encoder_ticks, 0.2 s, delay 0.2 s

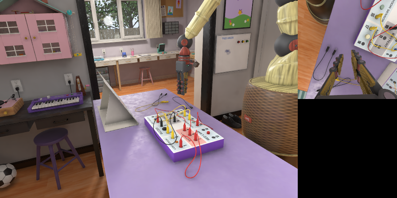R joints 20 9 35 100 0 33 31, 510 -178 153, 4 -2 -100, 77 63 2, 26. Torso joints 262. Base. Camera 799 846 490, -8 -94 -34, -99 10 -6
2280,2155,2445,3189,2045,2422,2395,26,262,0,0,2048

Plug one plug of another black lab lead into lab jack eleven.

2404,2208,2446,3144,2049,2431,2608,26,262,0,0,2048
